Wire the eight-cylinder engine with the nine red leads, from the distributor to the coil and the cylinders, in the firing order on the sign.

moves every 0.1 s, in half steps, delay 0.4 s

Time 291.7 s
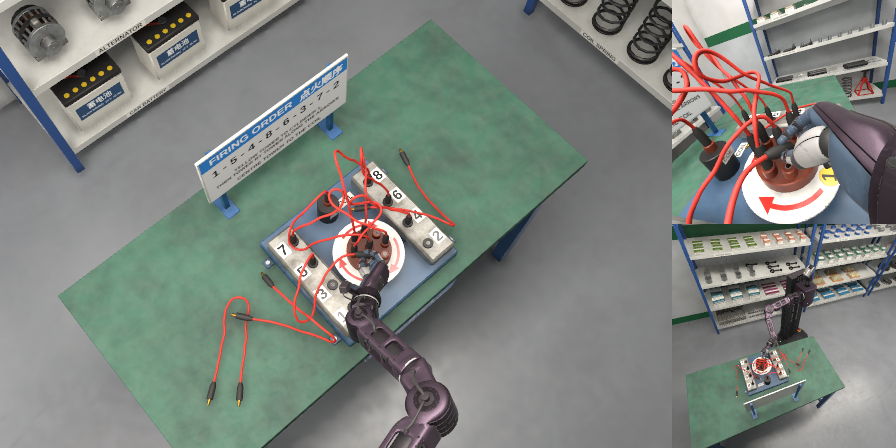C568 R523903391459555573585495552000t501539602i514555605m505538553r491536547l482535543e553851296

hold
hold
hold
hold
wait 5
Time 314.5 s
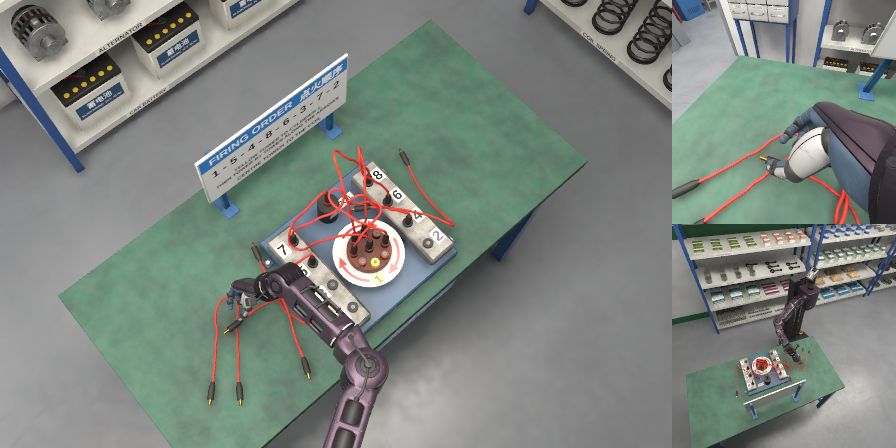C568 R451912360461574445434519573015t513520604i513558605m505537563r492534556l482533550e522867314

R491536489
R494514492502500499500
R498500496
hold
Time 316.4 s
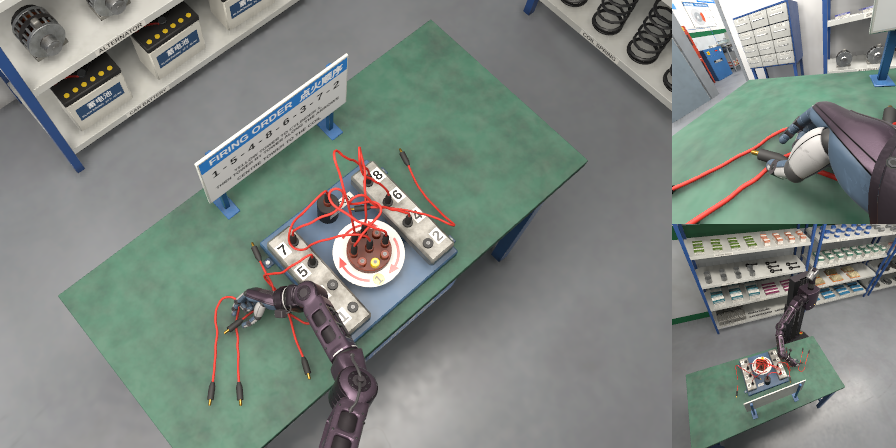C568 R449930359441561446433500574015t513520604i513558605m505537563r492534556l482533550e516885308

Rt500503499i500496499r500500499
Rt500502501i500497501m500500501r500500501
Rt500503500i500496500
Rt500502501i500497501
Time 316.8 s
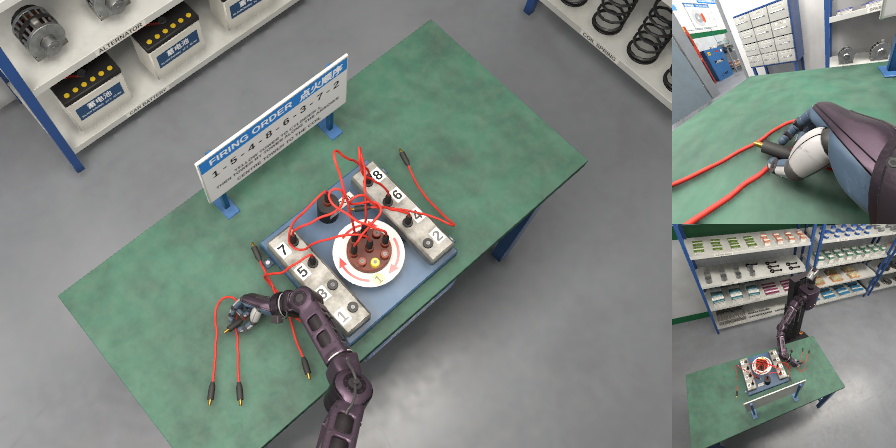C568 R448934358441560446433501574010t513524604i513555605m505537562r492534555l482533550e514887307

Rt500504500i501494500
Rt500502500i500499500
Rt500507498i501492497m500500499r500500499
Rt501513496i502486495m500500497r500500497l500500498
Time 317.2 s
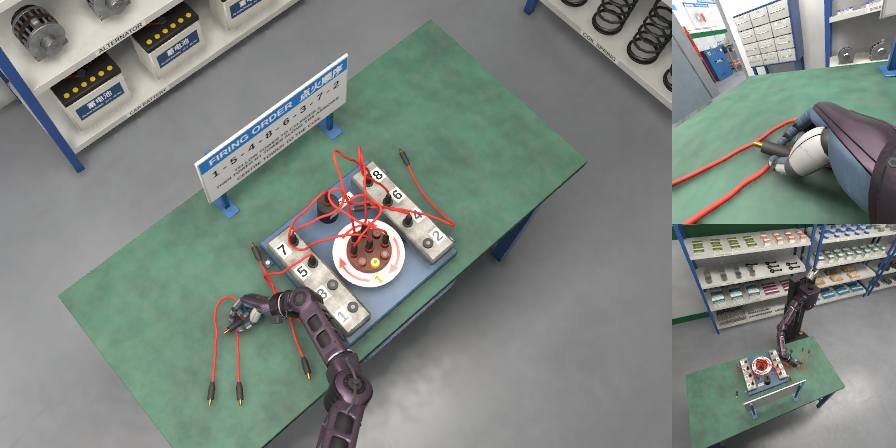C568 R448934358441560446433500574006t513526604i513552606m505536563r492534556l482533550e514887307

Rt501517494i503482493l501500498
Ri503483494m500500497
Rm500500497r500500498l501501498
Rr500500498
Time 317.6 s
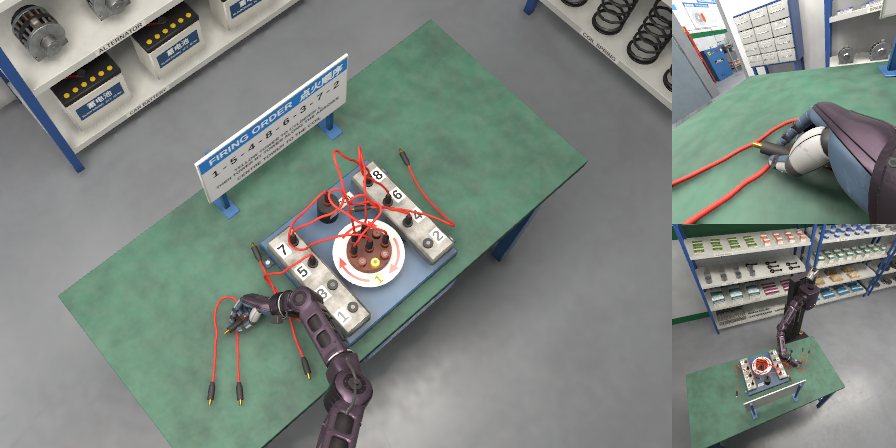C568 R448934358441560446433500574004t513527605i513551606m505537562r492534556l482533550e514887307

Rm500500497r500500498l500500498
Rr500500498l500500498
R497496497t502519493i504481492m500500497r500500498
R488484488496500506500t503528488i505472486r500500498l500500498
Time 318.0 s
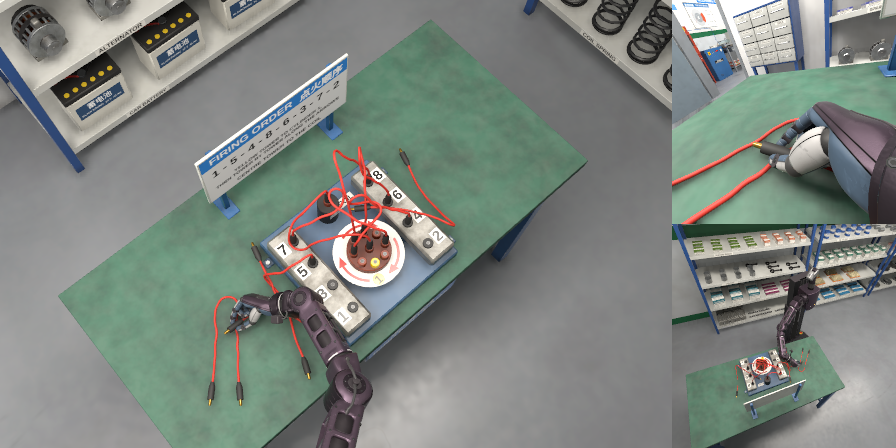C568 R448934358441560446433500574003t513527604i513550606m505537558r492534553l483533547e514887307

R476466480490500513500t503529487i506471485m500500498r500500498l500501498
R455438478480500524500t503530486m500501498
R439418481471500533500i506472484r500501499
R424402488463500540500
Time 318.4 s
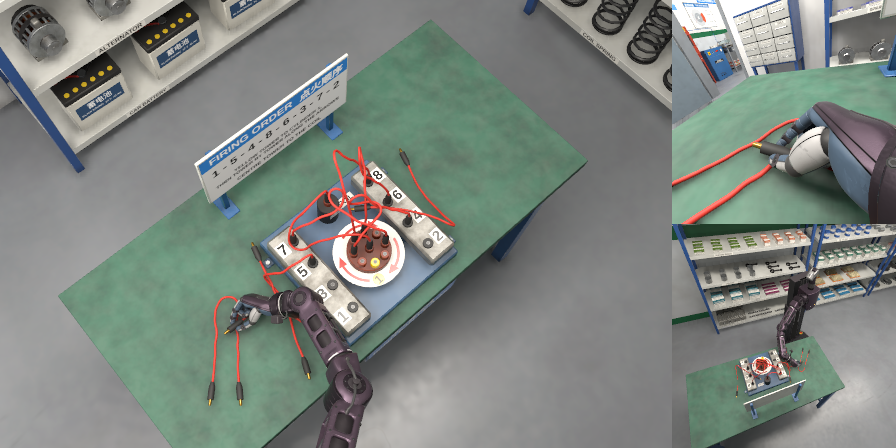C568 R447933357441560446433500574003t513527604i513549606m505537555r492534550l482534545e515887307

R422396493460500542500
R424392497461500541500r499501499e452498510
R428388495467500539500
R434382494472500535500
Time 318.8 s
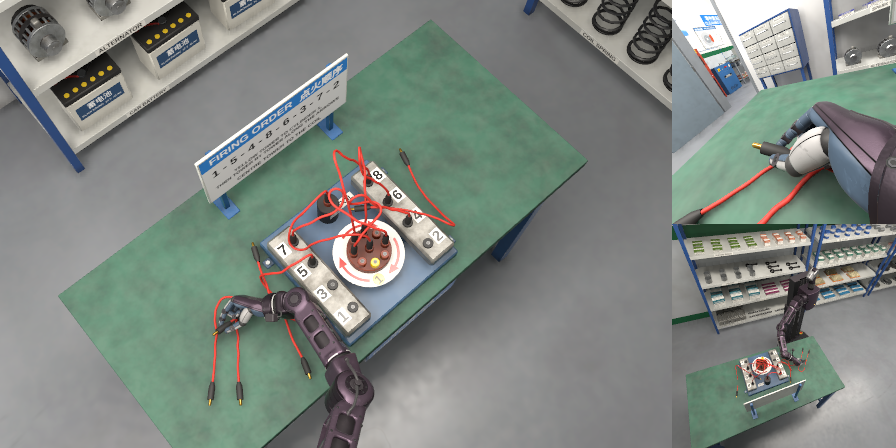C568 R438921354433541439433500574003t513528604i513549606m505538553r492534548l482535543e512888307

R440378494474500529500
R447372495478500525500e473494508
R454372494481502522500
R459370496484502518500
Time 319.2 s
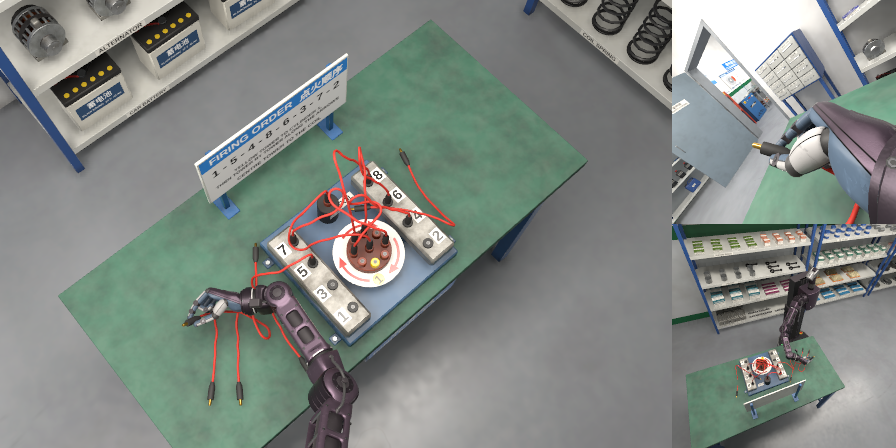C568 R424899353426507433432500574003t512527605i513549605m505538553r491535548l482535543e504888309

R463370497487502515500
R465366496489500514500
R467366495490500511500
R470364496491500510500e480448524
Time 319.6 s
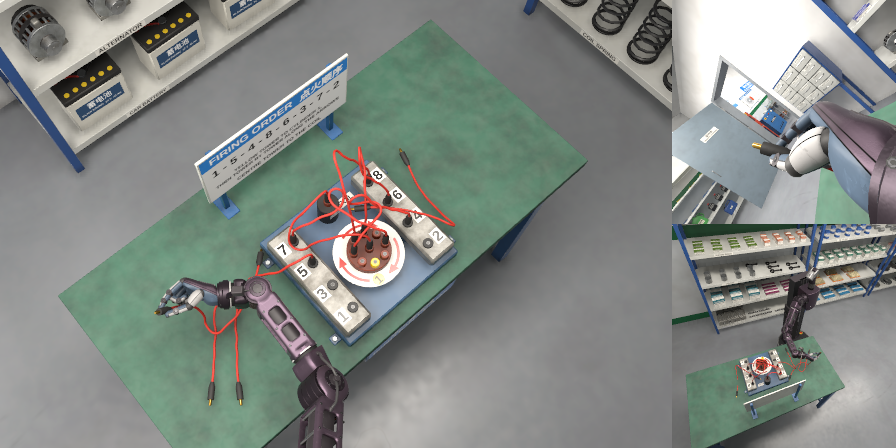C568 R414875352427485433433500574003t512527605i513549605m505538553r491535548l482535543e500885310

R472364495491502510500e478442525
R473364494491502510500
R472364495493502510500
R472366495492502508500
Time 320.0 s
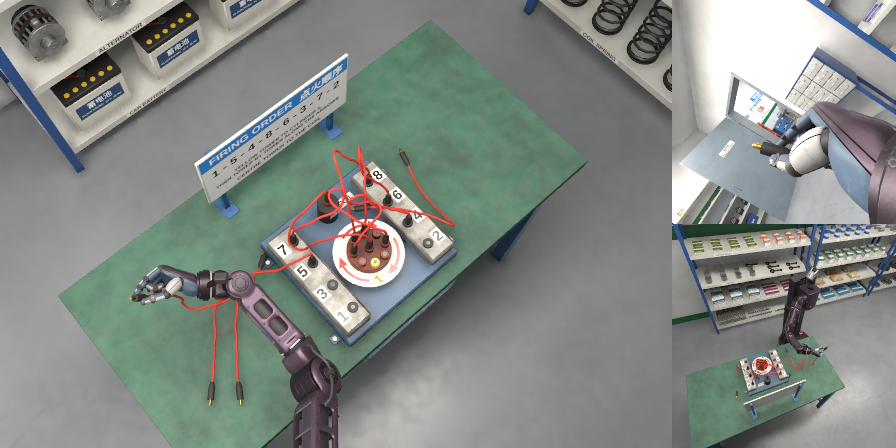C568 R407849352429475435432501574003t512527605i513549605m505538553r491535548l482535543e496878315

R472370497492502508500
R479388496494500507500
R484414494496500506500
R491450495
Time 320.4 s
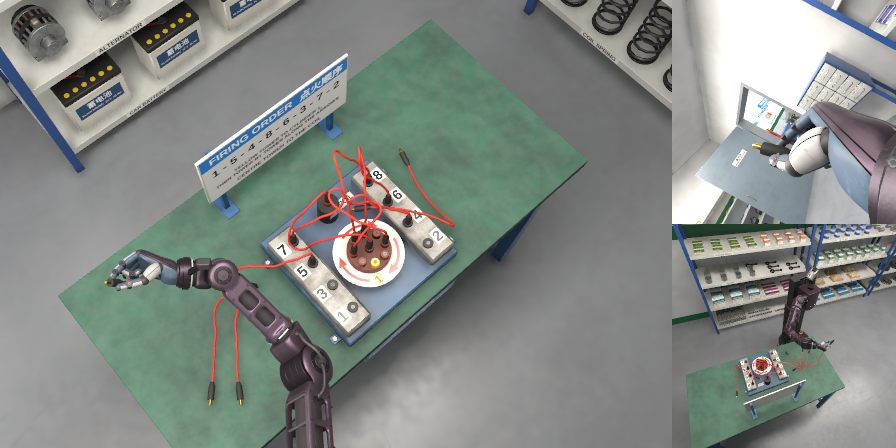C568 R402824352430467437433500574003t512527605i513549605m505538553r491535548l482535543e489866318

hold
hold
hold
R500498496
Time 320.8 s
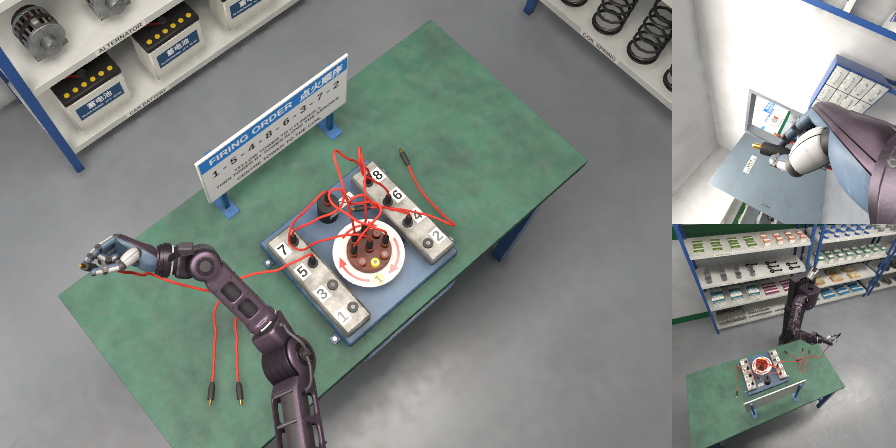C568 R398804352431462438433500574003t512527605i513549605m505538553r491535548l482535543e483856320

hold
hold
hold
hold
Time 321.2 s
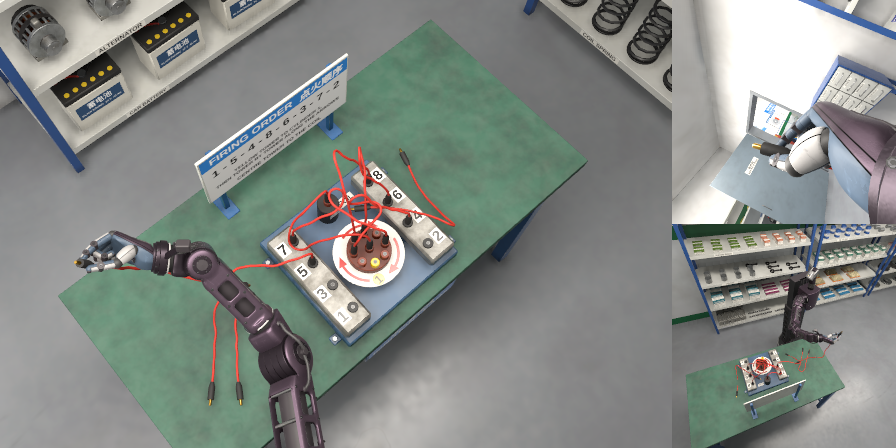C568 R398803352431461439433500574003t512527605i513549605m505538553r491535548l482535543e483856320

hold
hold
hold
hold
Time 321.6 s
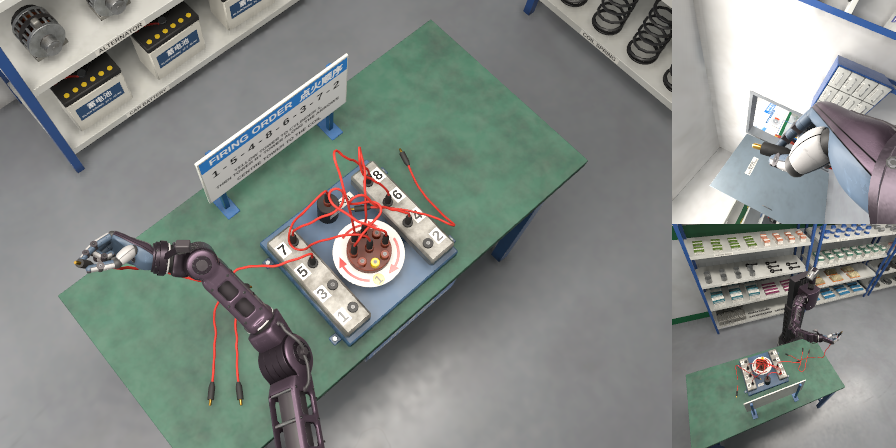C568 R398803352431461439433500574003t512527605i513549605m505538553r491535548l482535543e483856320

hold
hold
hold
hold
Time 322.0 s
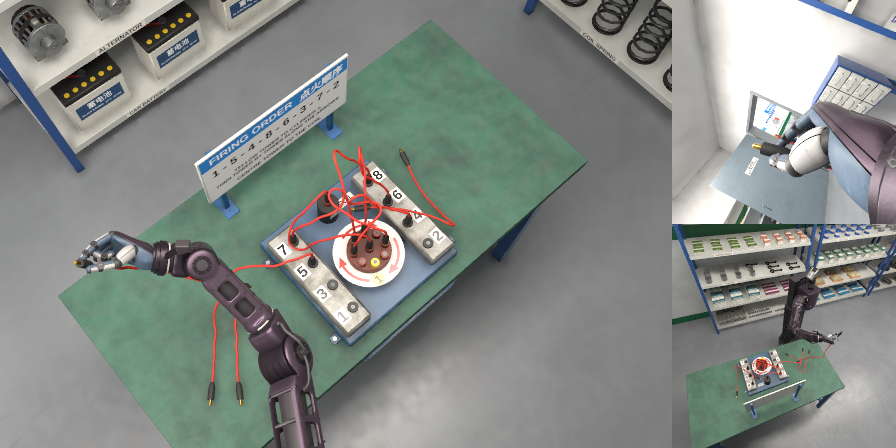C568 R398803352431461439433500574003t512527605i513549605m505538553r491535548l482535543e483856320

hold
hold
hold
hold
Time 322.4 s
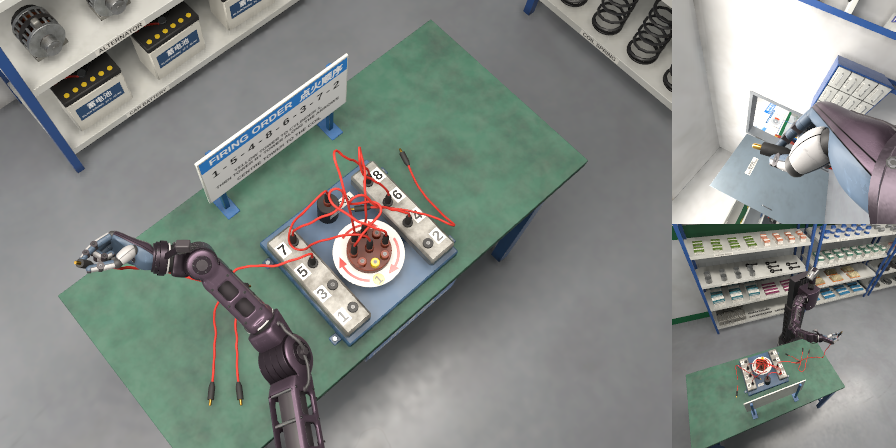C568 R398803352431461439433500574003t512527605i513549605m505538553r491535548l482535543e483856320

hold
hold
hold
hold
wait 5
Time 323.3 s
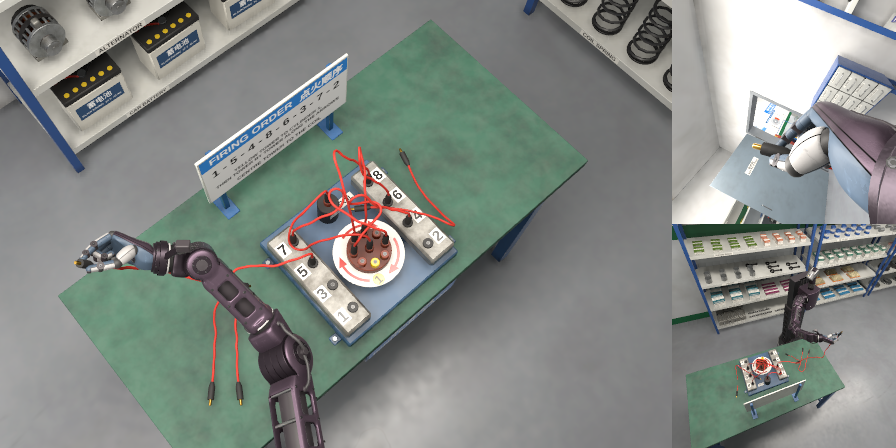C568 R398803352431461439433500574003t512527605i513548605m505538553r491535548l482535543e483856320

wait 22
R517476503
R534452511
R550430519
R556424519e516444506
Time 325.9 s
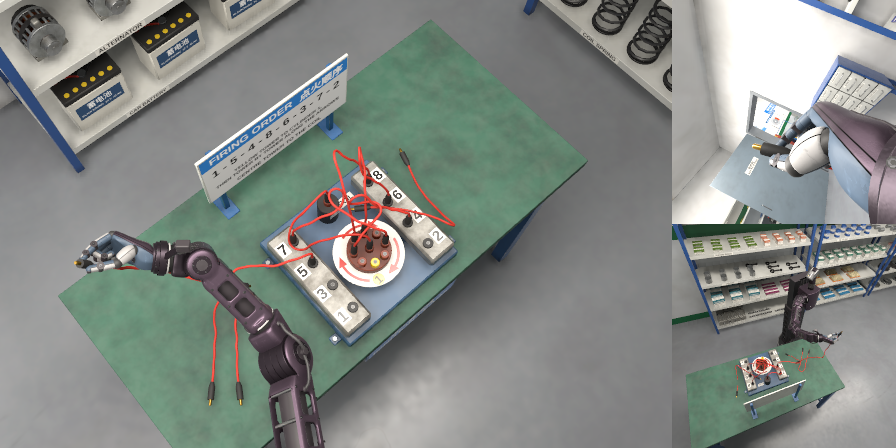C568 R398803352431461439433500574003t512527605i513548605m505538553r491535548l482535543e483856320

R557420520
R560418521
R558418522
R558420522498502501500
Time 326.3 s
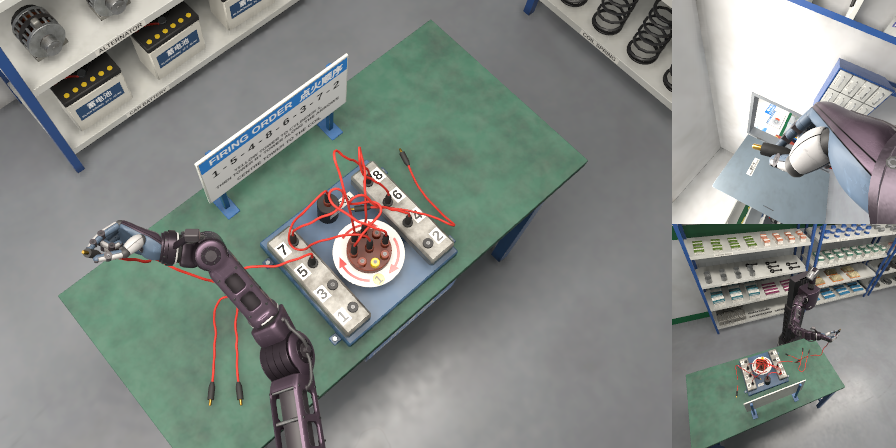C568 R405792356431461438433500574003t512527605i513548605m505538553r491535548l482535543e485848320

R560428530500506500500
R559446539502510499500
R544496550503520497500
R524550559502530495500
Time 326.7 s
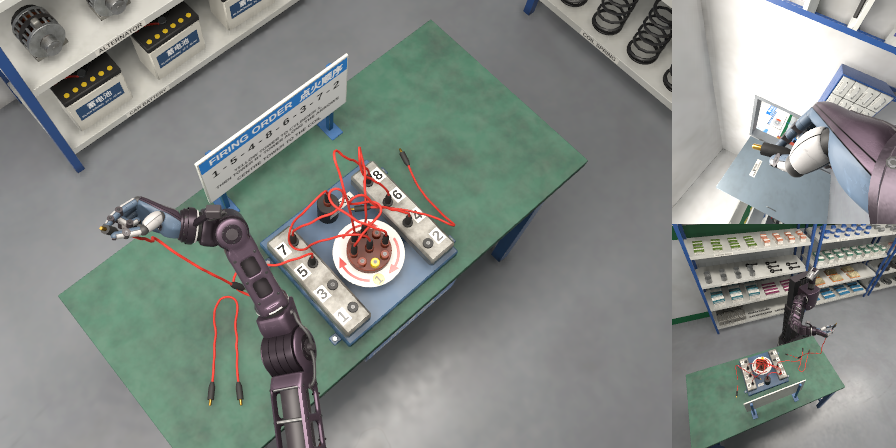C568 R417777361431461439433500575003t511527605i513548605m505538553r491535548l482535543e485835320

R511588569502536495500
R505598570504536494500
R498600560504534494500
R491604548505532491500e530568509
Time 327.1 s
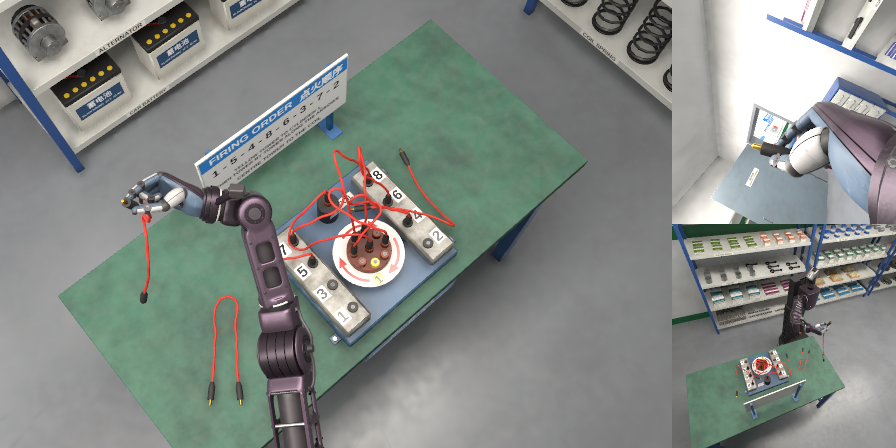C568 R425775370424463447442500582003t511527605i513548605m505538553r491535548l482535543e486827318

R482608534503528492500
R475612522502522490500
R463612506502516490500
R455610492503512488500
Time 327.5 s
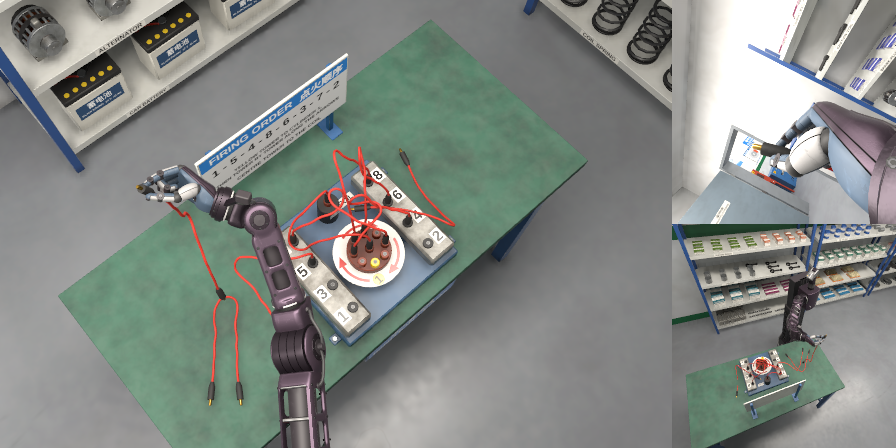C568 R424794384412468464462500593003t511527605i513548605m505538553r491535548l482535543e491841321

R450608481504508489500
R449608479503506488500
R450606476503502488500
R451606474502500486500
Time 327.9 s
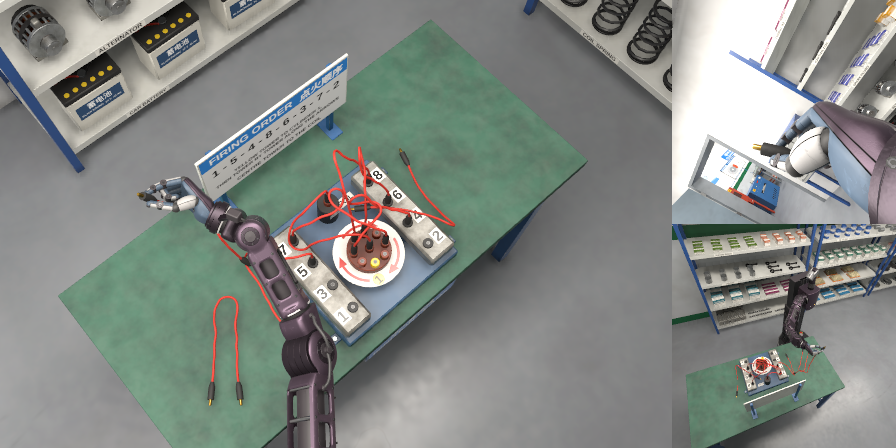C568 R418816387407474475474501597003t511527605i513548605m505538553r491535548l482535543e495854321

R454606470504498485500e492544488
R457608467505496482500e492540488
R461606462506492480500
R463606457505488478500
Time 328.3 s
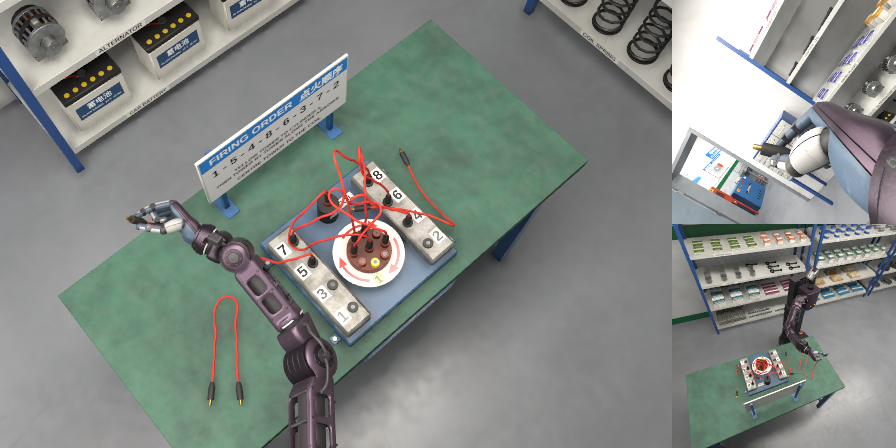C568 R408837383404482477476500597003t511527605i513548605m505538553r491535548l482535543e494865319

R468604453507484477500
R472602451508482474500
R475602448510480474500
R474602446510478474500
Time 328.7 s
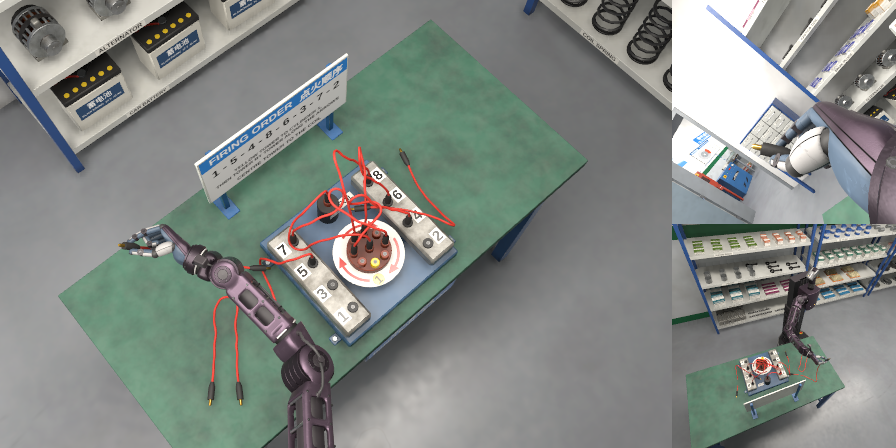C568 R401858377404495472472500596003t511527605i513548605m505538553r491535548l482535543e493872317

R476598445510478474500
R478594446513478475500e489516490
R487588447513480475500
R493582446512482477500
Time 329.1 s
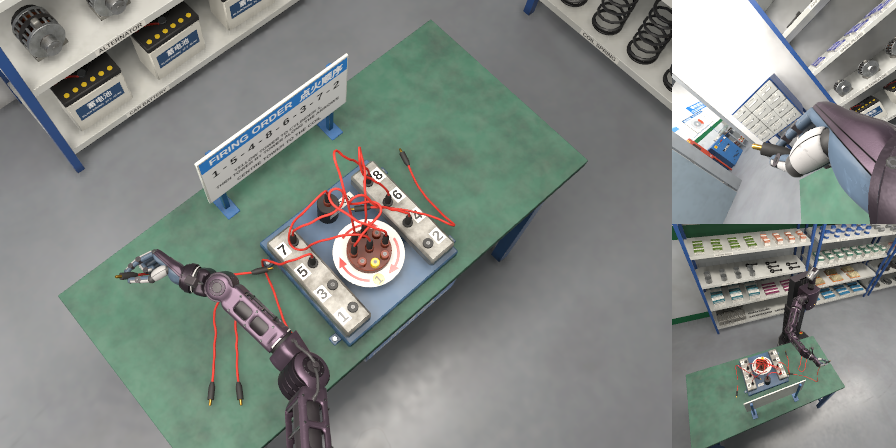C568 R396879367409513461460500592003t511527605i513548605m505538553r491535548l482535543e490878314

R500576445513484479500
R504570446513486481500
R510564448513488481500
R512556449513488481500
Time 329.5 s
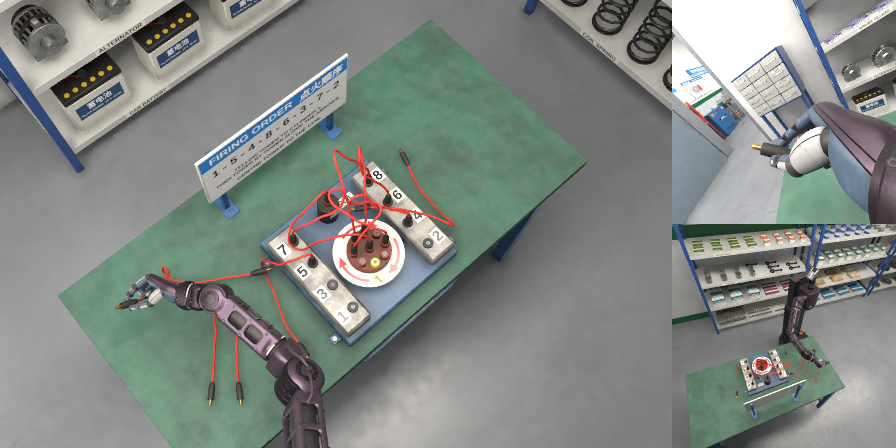C568 R393897357418530451449501586003t511527605i513548605m505538553r491535548l482535543e489882312

R514554448512490484500
R515552450512490484500
R515552450512490484500
R515552450512488484500
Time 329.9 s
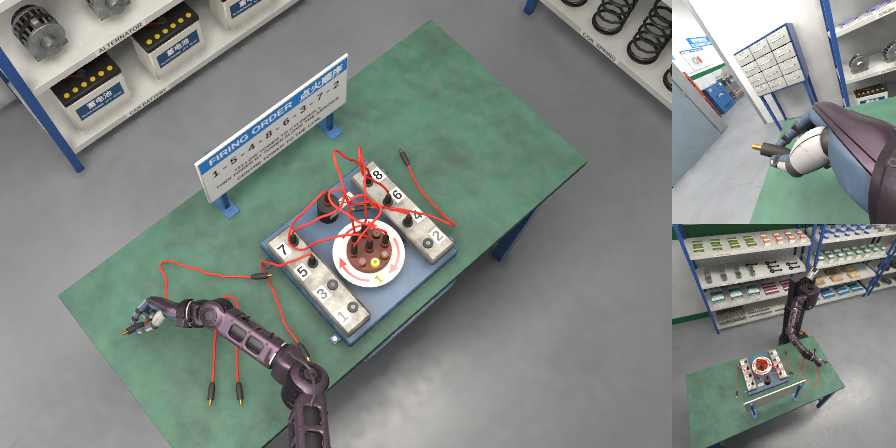C568 R395910347427544447441500581003t511527605i513548605m505538553r491535548l482535543e493885311

R513550455513490485500
R509546461511492486500e509498500
R504542470510496489500e503498501
R501536478507498490500e498500501
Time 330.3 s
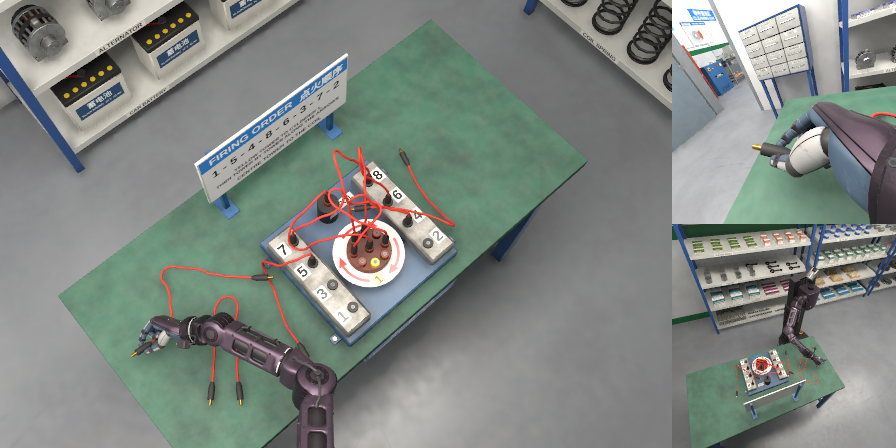C568 R398921338436556447436500577003t511527605i513548605m505538553r491535548l482535543e498886310

R499532483506500493500e495504498
R496528486506500493500
R498518490
hold
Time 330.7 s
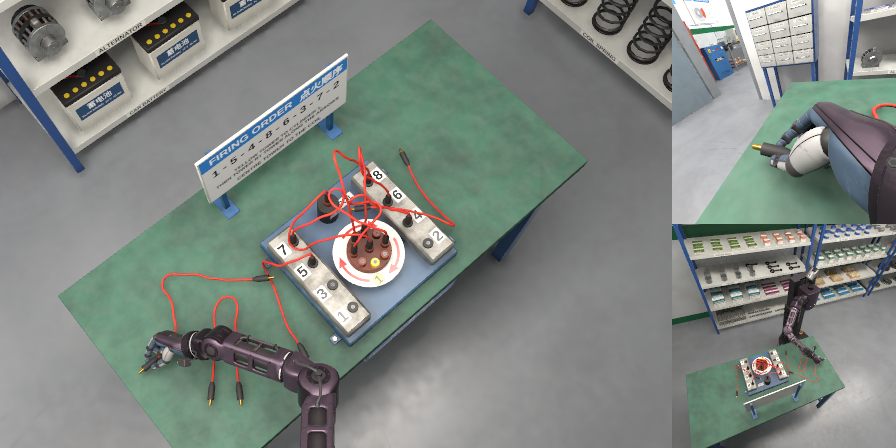C568 R399930332443564449433500575003t511527605i513548605m505538553r491535548l482535543e499886310

R499500498
hold
hold
Ri506471485r500501499l500501500
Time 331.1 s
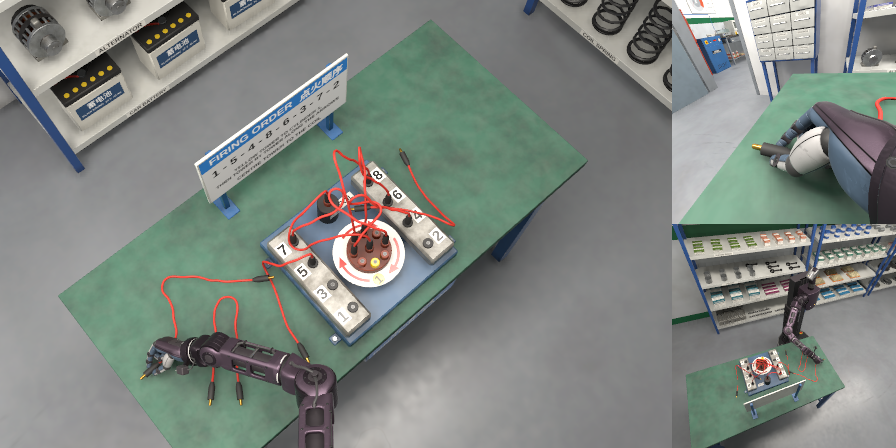C568 R399934330445567450433500575003t511527605i513548605m505538553r491535548l482535543e498886310

Rt504525490i504477489m500499501r500501501l500500501
Rt502509496i501493496m500501503r500498502l500500502
Rt501495499i499507499m500498506r500499504l501498506
Rt502493500i499510500m500499507r500499507
Rt501492500i499510500l500499505
Rt501495501m500500504l500499504
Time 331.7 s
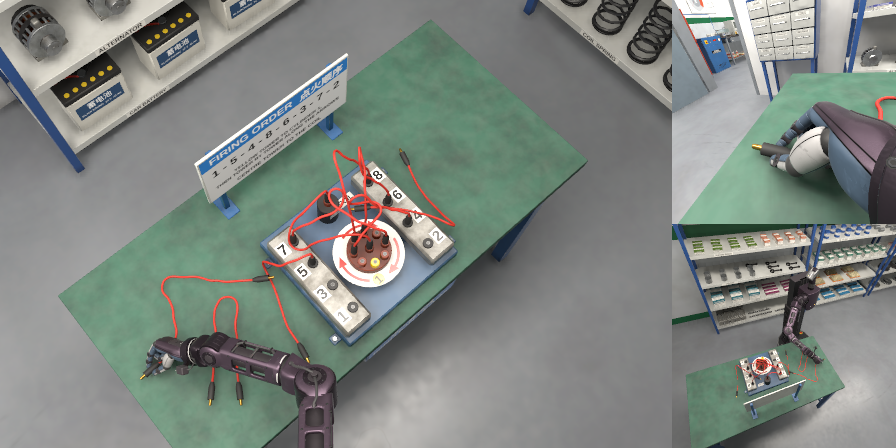C568 R399934331445567450433500575003t511527605i514549606m506537554r491536548l482535543e498886310

Ri500501500
Rl500500502
R502484499t500501500
R505464502
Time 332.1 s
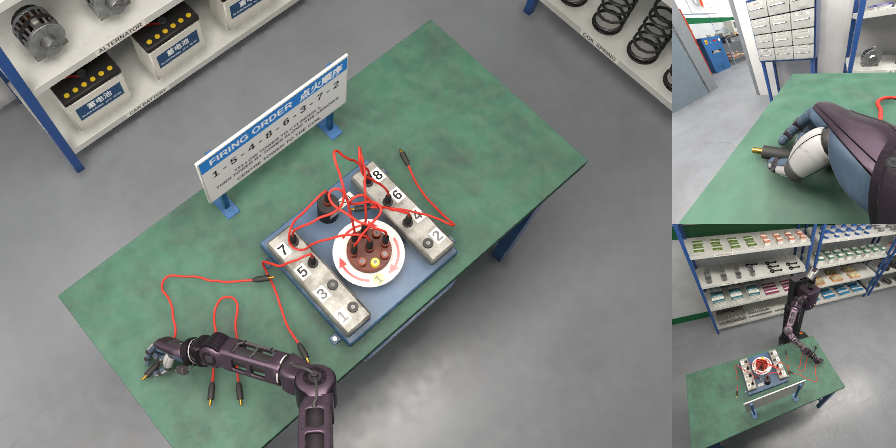C568 R399934331445567450433500575014t513521604i513559605m506536561r492534555l482533549e498886310

R510436507
R513418510l500500499
R515406509
R515406509
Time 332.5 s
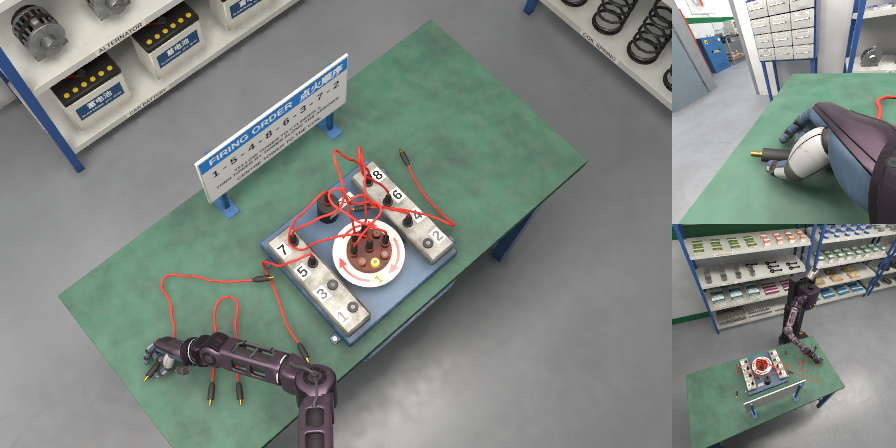C568 R399933331445567450433500575016t513520605i513559605m506536563r491534555l482533552e499885311

R512418508l500500499
R510434507
R503460503
hold
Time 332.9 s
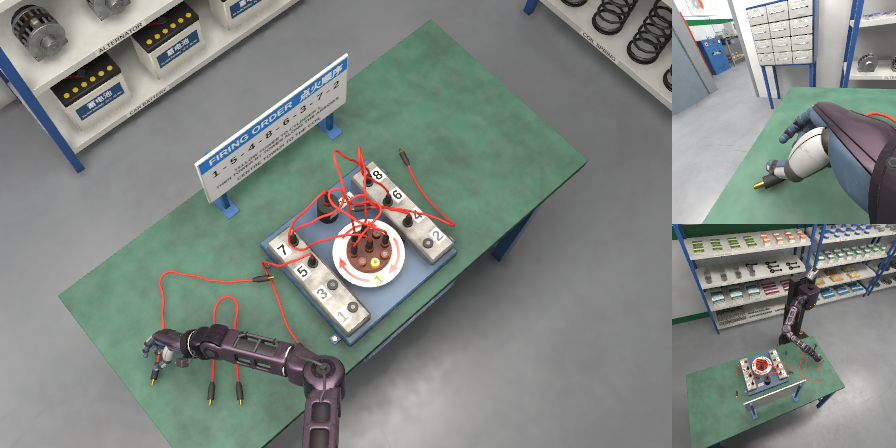C568 R402918333445567450434500575015t513520604i513559605m506536563r492534555l482533551e504876315

hold
hold
R501498497
hold
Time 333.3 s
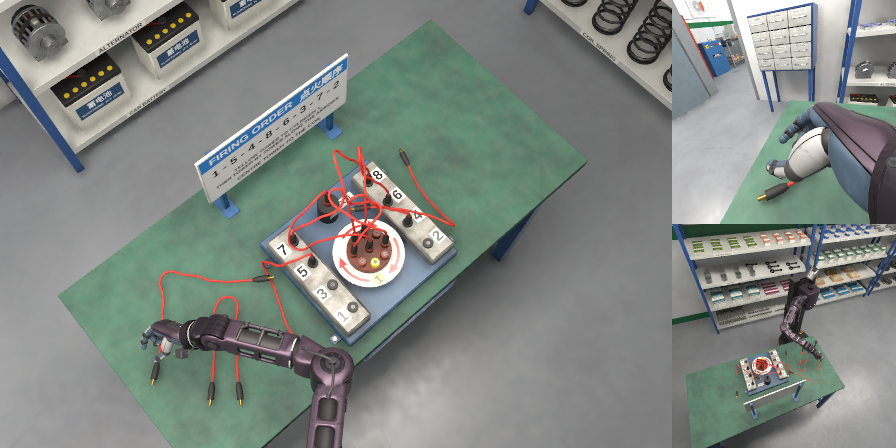C568 R403907334445567450433500575015t513520604i513559605m506536563r492534555l482533550e506872316

B501503508
B502508523
B503514542
B504518556
R496500495 B505520563
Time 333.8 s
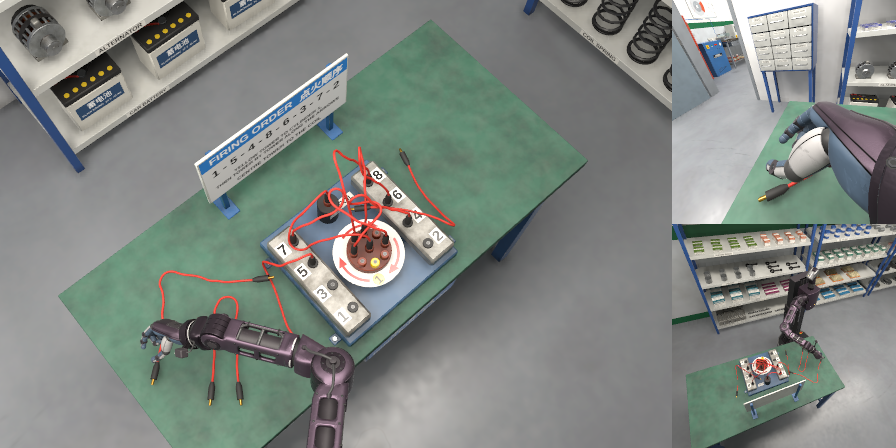C568 R402906334445567450433500574015t513520604i513559605m506536563r492534555l482533550e505872316

B505520562
B505517553
B503512538
B502506518
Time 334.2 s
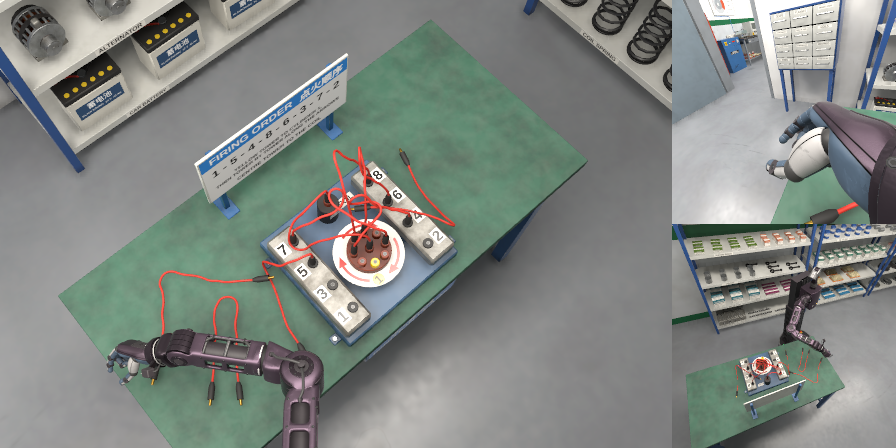C568 R379906315453567443423500564015t513520604i513559605m506536563r492534555l482533550e483872312

hold
hold
hold
hold
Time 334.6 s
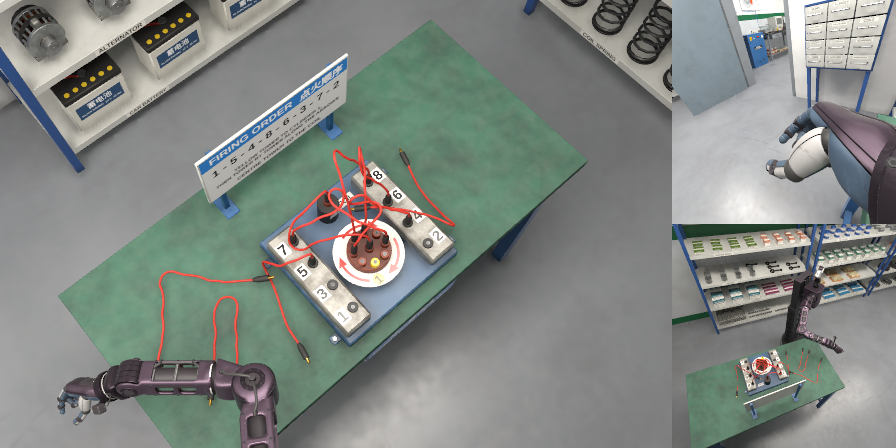C568 R362907298460567438416501554015t513520604i513559605m506536563r492534555l482533550e466872307

hold
R528494508504506497500
R558488519507514495500
R594482534511522492500
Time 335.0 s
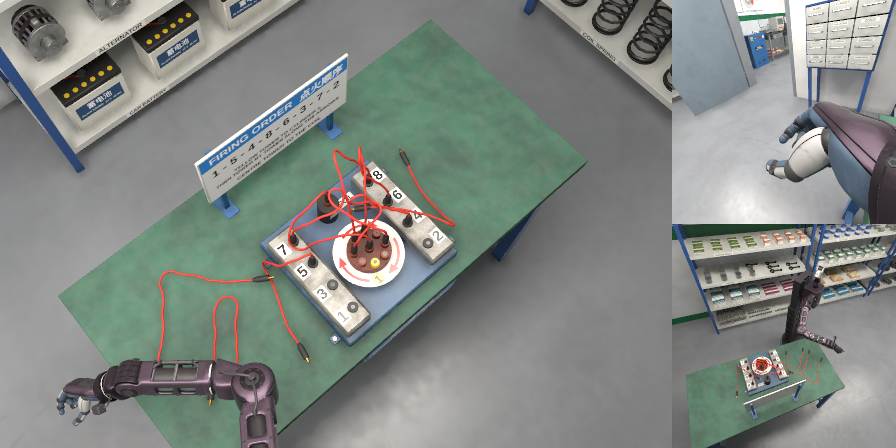C568 R363907299460567438416500555015t513520604i513559605m506536563r492534555l482533550e467872307

R615478538513528492500
R630476544512530488500
R632476544512532486500
R630478544512534484500
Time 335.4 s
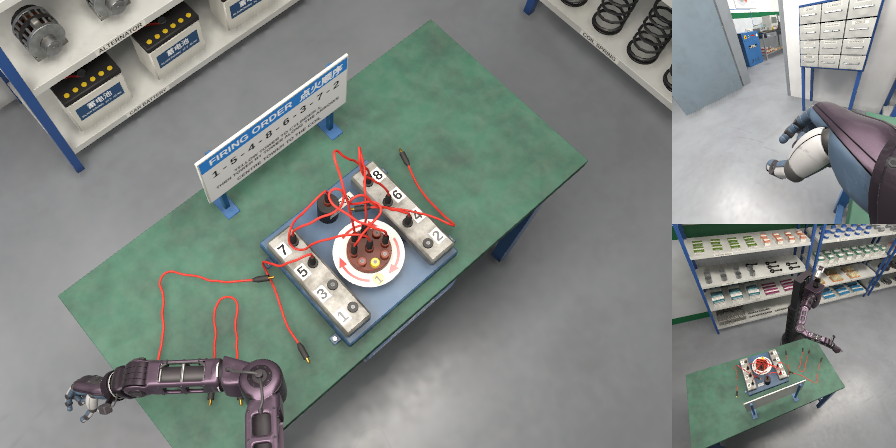C568 R371905302457570444421501561015t513520604i513559605m506536563r492534555l482533550e476866310

R630482544514536484500
R632490544513542480500
R631494546514548475500
R625502545512552472500e553444465
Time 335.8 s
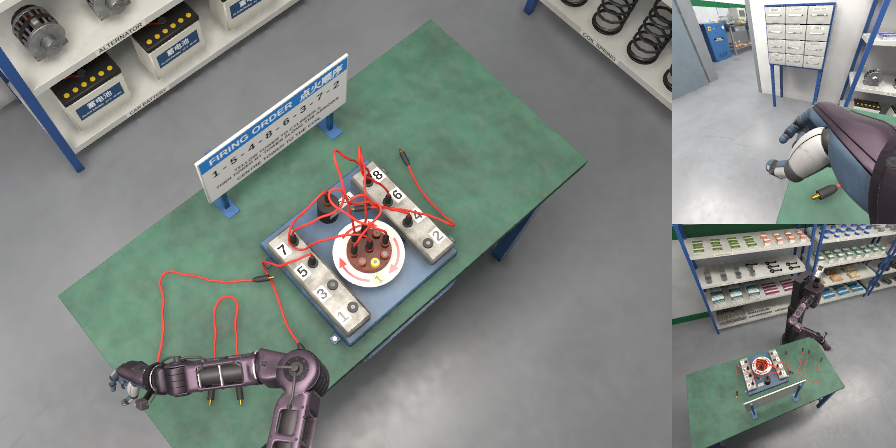C568 R396901312453578460436500577015t513520604i513559605m506536563r492534555l482533550e496845310

R618506544511554470500
R610514541507556468500
R603516538507556467500
R595520536503558465500
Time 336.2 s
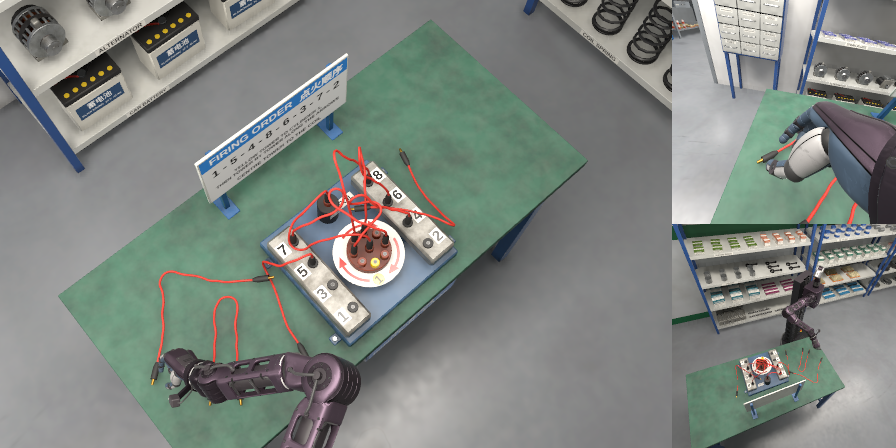C568 R421900322456588481460500592015t513520604i513559605m506536563r492534555l482533550e508828304

R588522535501556465500
R585524535497558466500
R580528534494556464500
R578528532490558465500
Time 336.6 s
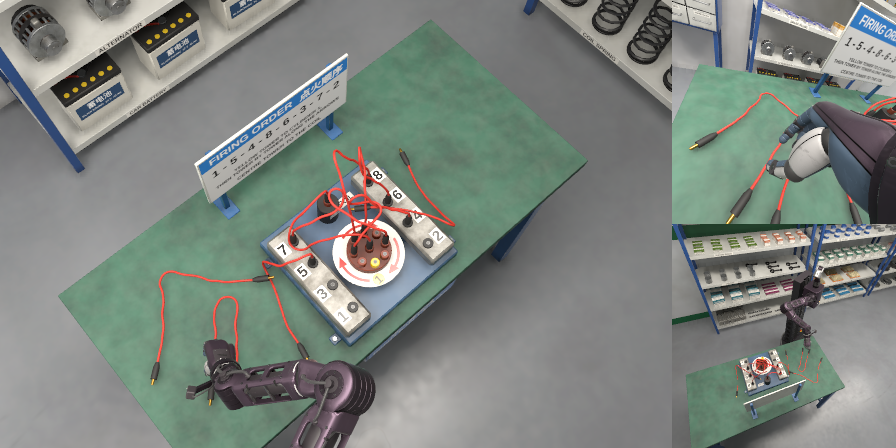C568 R441903330471596499495500600015t513520604i513559605m506536563r492534555l482533550e511823300

R576528533487556468500e473516519
R578528532485556470500e464508518
R576528533483556470500e456504519
R576528533480556473500e452506520
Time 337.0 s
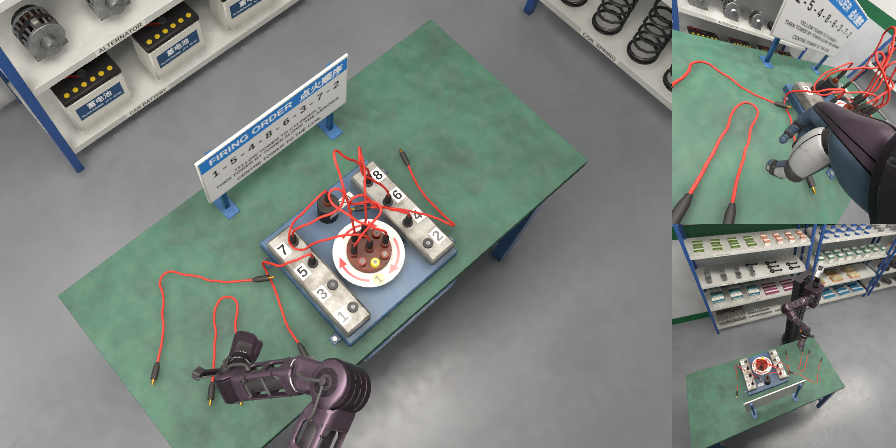C568 R457907337492600503531500595015t513520604i513559605m506536563r492534555l482533550e508825302

R574530533478556475500e455518521
R567540526478552479500e463540522
R559552517481546481500e473560520
R539560502484536486500e478570518
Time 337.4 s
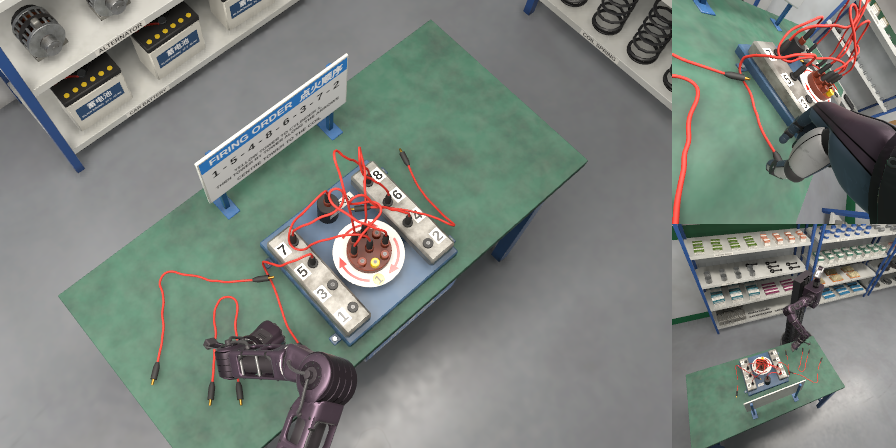C568 R473913343510599491564500577015t513520604i513559605m506536563r492534555l482533550e501826306

R523556492489524492500e488564512
R508536489493512497500e493542507
Re498516502
R499502496
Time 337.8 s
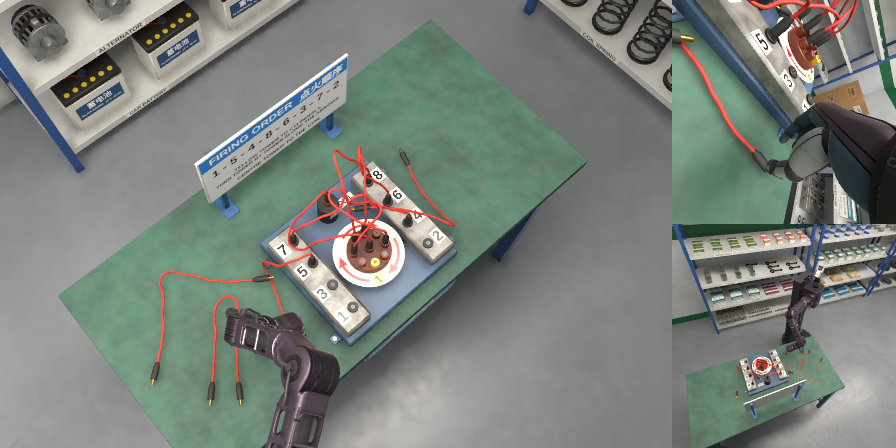C568 R484922346517595473584500553015t513520604i513559605m506536563r492534555l482533550e495835310

R498498498502500500500
hold
hold
hold
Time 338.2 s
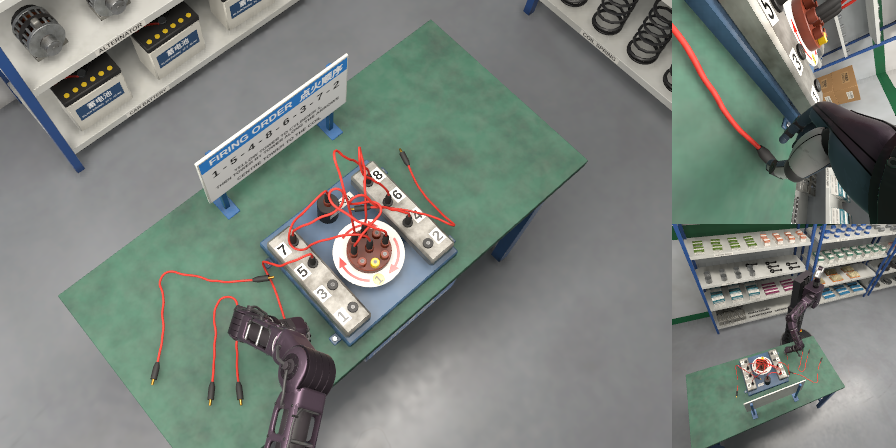C568 R486927345516594469587501549015t513520604i513559605m506536563r492534555l482533550e494839310

hold
Re488492502
Re478484503
Re470480505
Re468476503
Re462478504
